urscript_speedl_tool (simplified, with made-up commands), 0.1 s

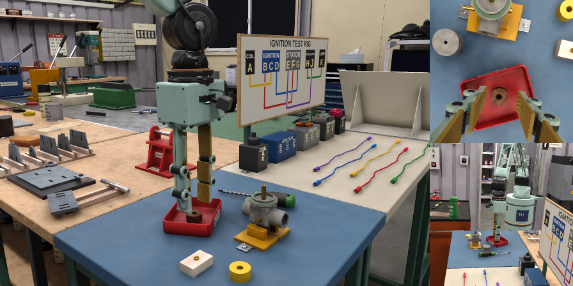R -47 296 694, 0 100 0, -59 0 -81, 54. Camera 359, 0 25 97, 100 1 0

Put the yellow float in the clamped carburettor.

speedl(in_tool([0.176, 0.105, -0.089, 0.00, 0.00, 0.00]), a=5)
rq_move(176)
